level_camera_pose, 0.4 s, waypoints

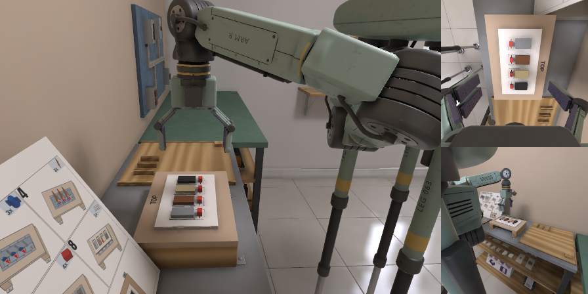R -48 219 540, 0 100 0, -100 0 -6, 120. Base. Camera 405, 1 37 93, 100 -2 0
R488555385500600500400500494120 B500500500

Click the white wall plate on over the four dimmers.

done
